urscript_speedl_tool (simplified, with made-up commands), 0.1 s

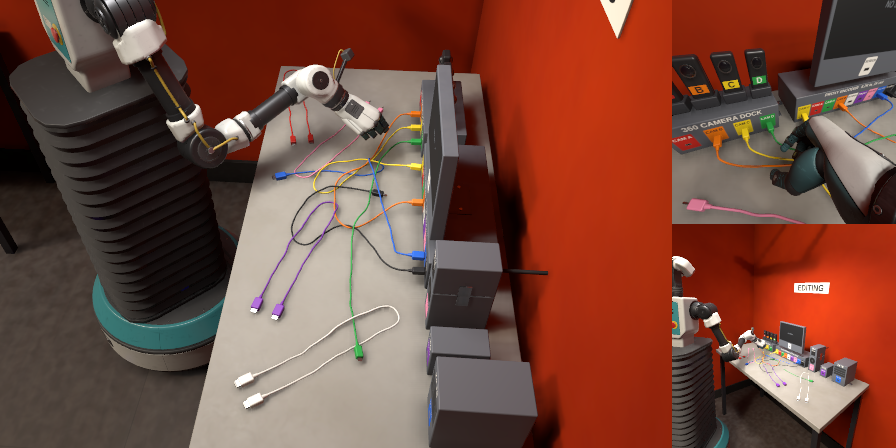R 105 1014 1292, 37 82 44, 74 2 -67, 17, tips 15 25 125, 15 70 125, 6 43 74, -10 40 66, -21 39 59. Base. Camera 1089, 0 73 68, 100 0 0

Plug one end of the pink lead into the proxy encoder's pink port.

speedl(in_tool([0.129, -0.148, 0.113, 0.24, -0.04, -0.41]), a=5)
rq_move(209)
set_thumb([0.000, 0.000, 0.000])
set_index([0.000, 0.000, 0.000])
set_middle([0.000, 0.000, 0.000])
set_ring([0.000, 0.000, 0.000])
set_little([0.000, 0.000, 0.000])
set_base([0.000, 0.000, 0.00])
